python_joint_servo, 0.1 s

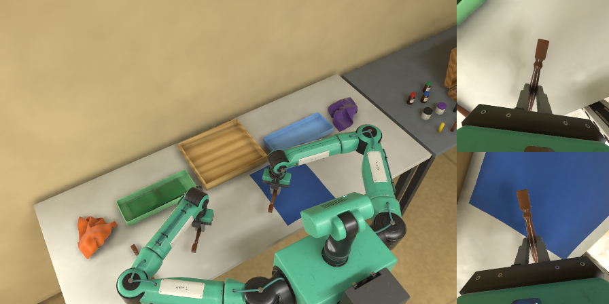R joints 95 32 -95 112 -88 87 -57, 512 -88 63, 0 -1 -100, -69 -73 0, 16. L joints 89 59 -86 119 90 -93 21, 499 275 71, 0 1 -100, -63 -78 -1, 16. Torso joints 558. Base. Camera -326 536 1566, 58 -28 -77, -46 -89 -2
right.servo_j([1.653, 0.563, -1.653, 1.949, -1.527, 1.515, -1.002])
right.gripper.move(0.016)
left.servo_j([1.546, 1.031, -1.501, 2.081, 1.573, -1.628, 0.369])
left.gripper.move(0.016)
torso.move(0.558)
base.move(0.000, 0.000, 0.000)

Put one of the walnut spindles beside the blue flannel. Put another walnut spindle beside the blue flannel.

right.servo_j([1.656, 0.616, -1.658, 1.978, -1.527, 1.515, -0.869])
right.gripper.move(0.000)
left.servo_j([1.557, 0.945, -1.513, 2.090, 1.583, -1.622, 0.307])
left.gripper.move(0.000)
